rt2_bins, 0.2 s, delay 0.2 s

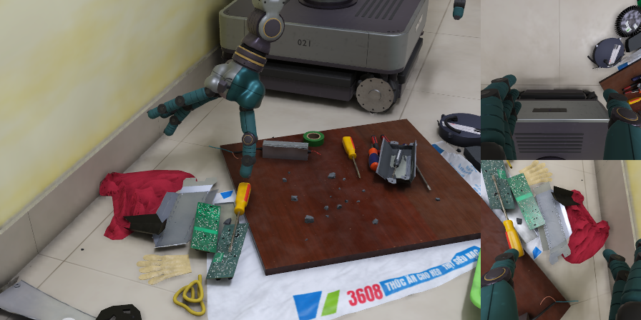R -75 -842 131, -30 -43 -85, -95 7 30, 202, tips 0 -119 232, 37 164 206, 0 117 234, -37 164 206. L 449 -46 338, 0 0 -100, 0 -100 0, 202, tips 0 120 232, 37 -117 234, 0 -117 234, -37 -117 234. Camera 572 -2116 963, -34 78 -52, 92 38 -3

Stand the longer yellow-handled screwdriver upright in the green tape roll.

0 128 125 124 128 128 128 0 128 128 128 128 128 128 128 128 128 128 128 128 128 128 128 128 128 128 0 128 128 128 128 128 128 128 128 128 128 128 128
